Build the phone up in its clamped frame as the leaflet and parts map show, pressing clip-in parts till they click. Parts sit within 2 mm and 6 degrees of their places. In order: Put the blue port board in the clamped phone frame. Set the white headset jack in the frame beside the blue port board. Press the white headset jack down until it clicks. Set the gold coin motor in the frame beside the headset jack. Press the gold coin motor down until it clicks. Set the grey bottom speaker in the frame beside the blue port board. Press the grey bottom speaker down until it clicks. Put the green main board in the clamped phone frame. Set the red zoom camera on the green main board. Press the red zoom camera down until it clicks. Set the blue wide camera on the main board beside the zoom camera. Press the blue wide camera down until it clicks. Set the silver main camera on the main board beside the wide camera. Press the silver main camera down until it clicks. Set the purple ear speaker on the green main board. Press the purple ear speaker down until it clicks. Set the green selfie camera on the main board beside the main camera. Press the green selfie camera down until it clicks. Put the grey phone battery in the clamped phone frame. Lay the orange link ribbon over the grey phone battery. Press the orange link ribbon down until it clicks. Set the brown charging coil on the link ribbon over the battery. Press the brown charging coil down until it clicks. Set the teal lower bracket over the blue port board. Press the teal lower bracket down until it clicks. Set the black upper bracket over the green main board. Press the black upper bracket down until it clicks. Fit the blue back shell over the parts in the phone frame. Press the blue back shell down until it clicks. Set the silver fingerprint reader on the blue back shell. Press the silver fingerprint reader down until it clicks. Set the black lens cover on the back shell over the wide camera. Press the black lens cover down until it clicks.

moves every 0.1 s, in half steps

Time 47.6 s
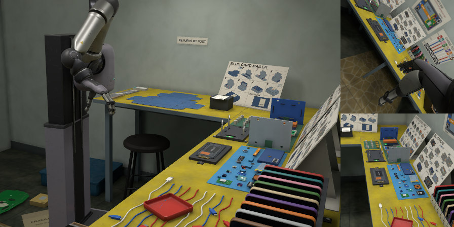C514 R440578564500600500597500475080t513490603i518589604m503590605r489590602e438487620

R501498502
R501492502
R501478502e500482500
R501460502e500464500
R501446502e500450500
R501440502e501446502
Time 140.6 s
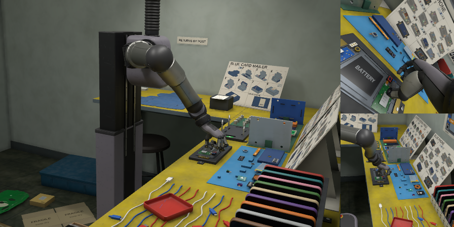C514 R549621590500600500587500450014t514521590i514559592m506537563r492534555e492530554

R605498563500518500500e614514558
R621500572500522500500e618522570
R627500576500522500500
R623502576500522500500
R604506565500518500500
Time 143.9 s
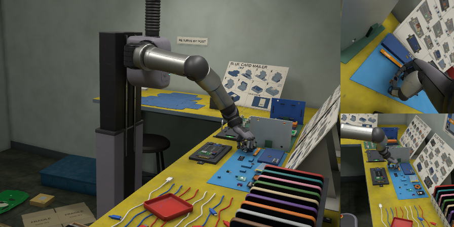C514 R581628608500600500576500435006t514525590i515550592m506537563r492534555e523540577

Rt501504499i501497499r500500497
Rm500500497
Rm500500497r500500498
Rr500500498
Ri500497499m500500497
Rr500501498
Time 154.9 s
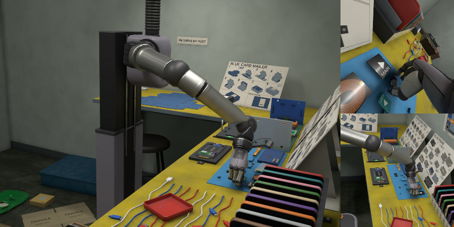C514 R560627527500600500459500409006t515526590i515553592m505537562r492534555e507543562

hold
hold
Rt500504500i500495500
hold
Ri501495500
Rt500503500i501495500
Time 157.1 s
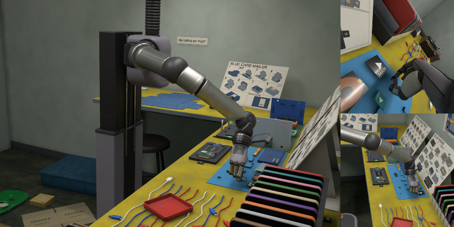C514 R560623528500600500465500406000t514529590i515546592m505537557r492535550e505540560

R478476545500436500500
R472488562500412500500
R467494576502396499500e409470460
R465498584502388499500e400474464
R465498588502384499500e398482470
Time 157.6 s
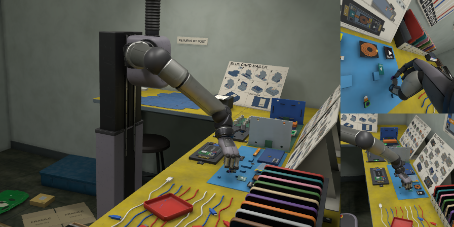C514 R554621540500600500528500404000t514529590i515546592m505537557r492535550e490532553

R463498589502382499500e402488477
R465498588500382500500e405494482
R464498587500382500500
R464498587500382500500
R465498584500382500500
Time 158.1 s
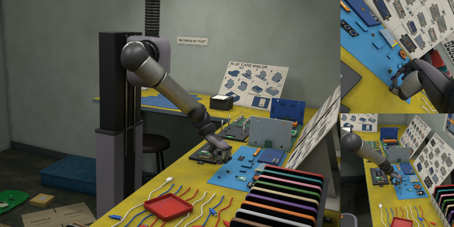C514 R548621556500600500586500449000t514529590i515546592m505537557r492535550e472530549

R465500584502382499500
R465498584502382499500
R464498582500384500500
R466498581500384500500
R465498579501384502500
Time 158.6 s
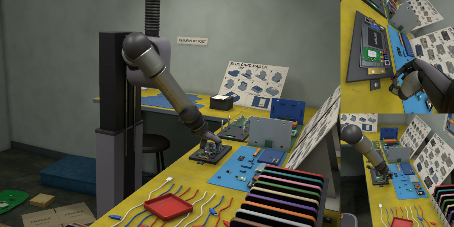C514 R540621574501600499593499537000t514529590i515546592m505537557r492535550e473521551

R465498579501384502500
R465500575501390502500e591462532
R470502563501410502500e578476529
R478506548501434502500
R488506529501460502500
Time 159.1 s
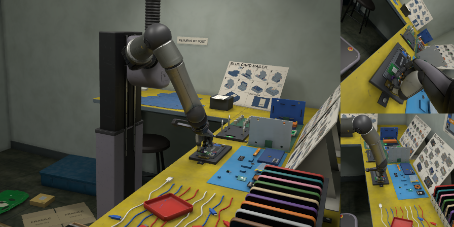C514 R534622587500600500552500586000t514529590i515546592m505537557r492535550e489513556

R495506516
R497504508500492500500
hold
hold
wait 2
R501500502503502505500
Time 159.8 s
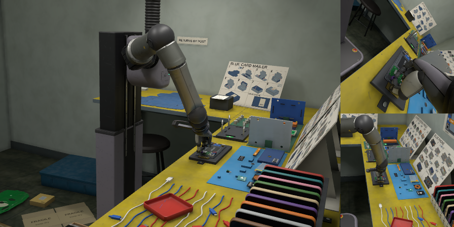C514 R534622588500600500547500588000t514529590i515546592m505537557r492535550e492513557

R502504504505504509500
R502506504505506509500
R501506502504504507500
R501504502
Rt501503499i501497498m500500499r500500499
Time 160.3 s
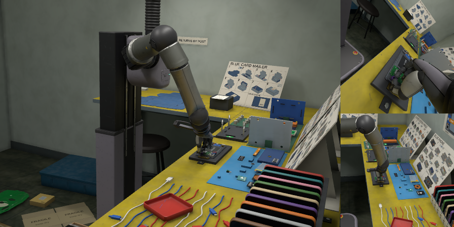C514 R534623588495600503549500587000t514529590i515546592m505537557r492535550e494514558

R501502502t500501500i500499500
Rt500499500i500501500m500500501r500500501
Rt500498500i500503500m500500501r500500501
Rt500496500i499504500
Rt500498500i499505500m500500502r500500501
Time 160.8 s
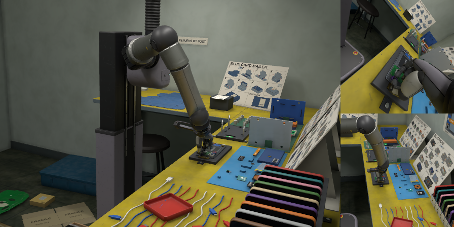C514 R534624588495600503549500587003t514527590i516548592m505537557r492535551e495515558

Rt501500500m500500503r500499503
Rt500501500m500500504r500499504
Rm500499503
R499494503m500500502
R500490500499500498500t500505500i501495500m500500502r500500501
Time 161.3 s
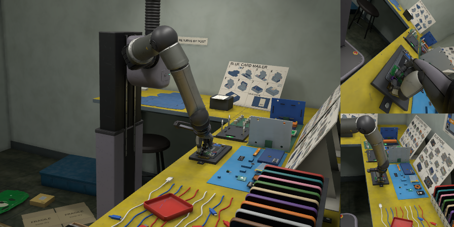C514 R534624588495600503549500587004t514527590i515552592m505536561r492534555e495514558

R501486497497500495500
R503484492496500493500i501494500
R503486492496500493500t500503500i500494499
R503490494496500493500t500502500i500495499
Rt500503500
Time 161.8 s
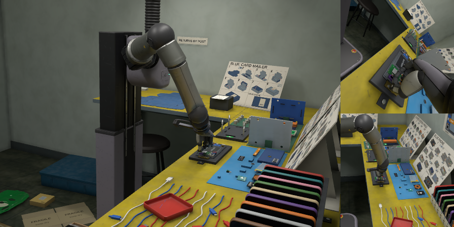C514 R535621587499600501549500587000t514532591i516544592m505536562r492533555e492513557

R502496499t500503500
Rt500504500
Rt500501499i500498499
Rt501502498i501497498m500500498r500501498
Ri501496498m500500497r500500498
Rr500500497
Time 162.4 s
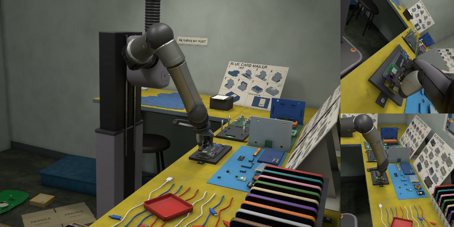C514 R535621586500600501549500587000t515534590i516543591m506536561r492534554e491513557

Rt500502499m500500497r500500498
hold
Rr500501499
R499502503
R497506504
R496508505i500498499r500500499
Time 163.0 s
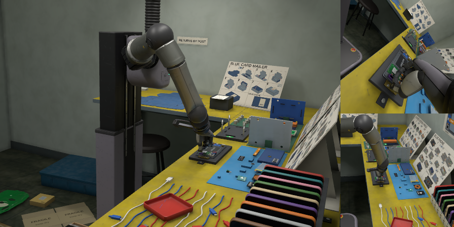C514 R535621587500600500549500587000t514533590i516542591m506536558r492535551e491513557

R496508505
R497510504t500502499
R499510503
R501512502m500501499
R499514503i501499499
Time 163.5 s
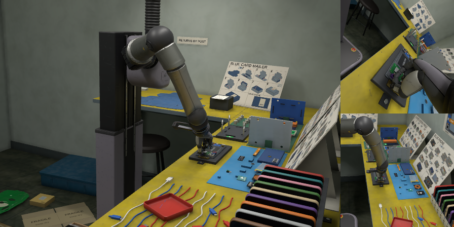C514 R534624587500600501549499587000t514533590i516542591m506537557r492535551e491515556

R499518503
R498522501t501504498i501497499
R498524501m500500499r500501499
R496526500m500500498r500501498
R496526500
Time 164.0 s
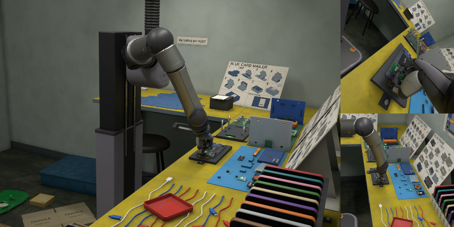C514 R535625587501600501549499587000t515532589i517541588m506537556r492535549e492516556

Rm500500498
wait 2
R496516500
R495508498t500503500i499501503m500500502r500500501
R495492498t499498501i498507504m500500505r500499504
R496478497498502501500t500493501i498512503m500499507r500498506
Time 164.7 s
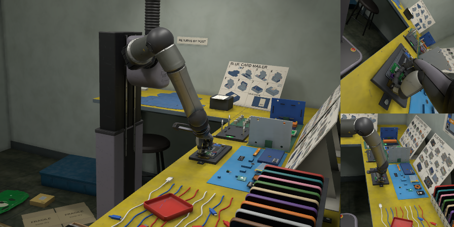C514 R534624587500600501549499587000t515532589i517542589m506537556r492535550e492516556

R505474488498514501500t500493501i498514503m500499506r500498506
R516478478498532501500i498510501
R530486457500558500500i499504500
R542494438499582498500
R551498421499598498500i500499500
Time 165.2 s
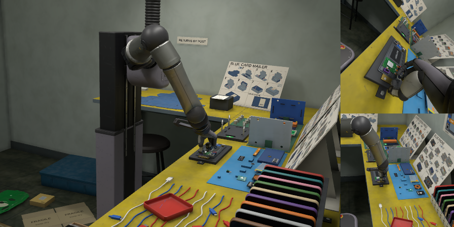C514 R538621581500600500571500571008t515525590i515555591m506536562r492533556e486514555

R555498415500608500500
R557498414500612500500
R556498412500612500500e454556481
R552500414498608501500e462562484
R549502420498600501500e486556490
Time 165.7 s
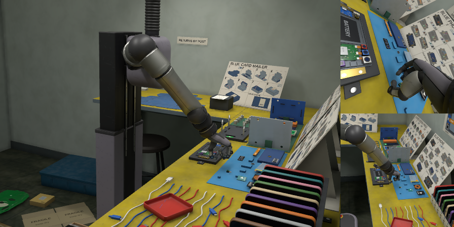C514 R550621563500600500600500502008t515525590i515554591m506536562r492533556e477523551

R537508438500578500500
R526514459499554498500
R516518478499530498500
R507516492
hold
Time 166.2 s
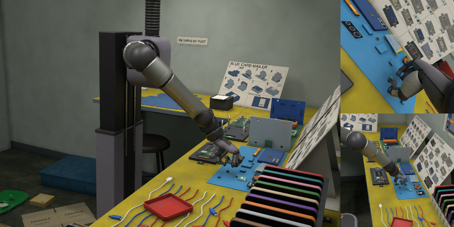C514 R555624554500600500594500465008t515525590i515554591m506536562r492533556e478530550

hold
hold
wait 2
R501504502
R502508504
R502514504
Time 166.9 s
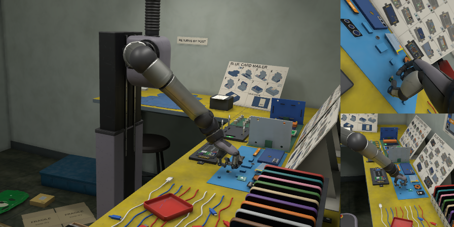C514 R555625554500600500594500465008t515525590i515554591m506536562r492533556e479531550

R500516504
R499514503
R499510503
hold
R501502502
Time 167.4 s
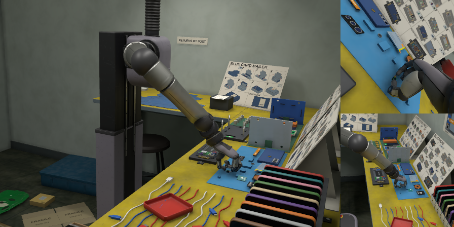C514 R555628554500600500594500465008t515525590i515554591m506536562r492533556e480533550

hold
Rt500504500i500496500
Ri501495500
Rt500504500
Ri501495500
